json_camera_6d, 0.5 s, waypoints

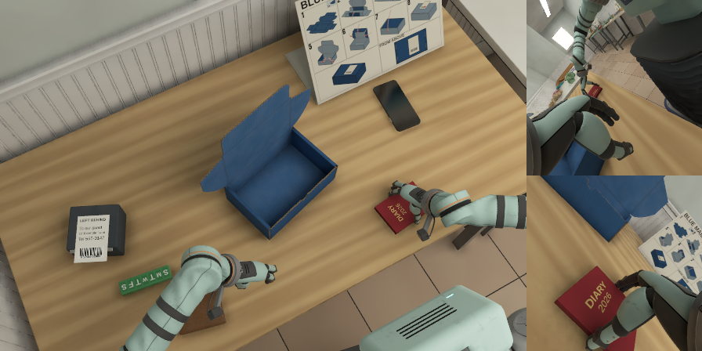R 355 77 1392, 2 40 92, -57 -75 34, 81, tips 13 -9 104, 17 85 105, 3 84 105. L -17 232 1205, 1 40 91, -96 27 -11, 40, tips 13 -13 105, 18 -66 106, 4 -66 105. Base. Camera 1323, -2 -41 -91
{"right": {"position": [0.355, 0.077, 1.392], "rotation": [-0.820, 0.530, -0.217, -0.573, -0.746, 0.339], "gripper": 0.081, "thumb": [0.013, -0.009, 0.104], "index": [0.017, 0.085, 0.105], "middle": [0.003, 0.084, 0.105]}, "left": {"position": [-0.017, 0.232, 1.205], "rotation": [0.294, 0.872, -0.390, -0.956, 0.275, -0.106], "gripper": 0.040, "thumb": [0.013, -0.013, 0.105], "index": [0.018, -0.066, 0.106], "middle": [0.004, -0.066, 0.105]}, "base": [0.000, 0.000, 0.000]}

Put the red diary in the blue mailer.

{"right": {"position": [0.354, 0.070, 1.378], "rotation": [-0.820, 0.530, -0.217, -0.573, -0.747, 0.338], "gripper": 0.065, "thumb": [0.014, 0.023, 0.107], "index": [0.018, 0.066, 0.108], "middle": [0.003, 0.067, 0.104]}, "left": {"position": [-0.017, 0.232, 1.205], "rotation": [0.294, 0.872, -0.390, -0.956, 0.275, -0.106], "gripper": 0.041, "thumb": [0.013, -0.013, 0.105], "index": [0.018, -0.066, 0.106], "middle": [0.004, -0.066, 0.105]}, "base": [0.000, 0.000, 0.000]}
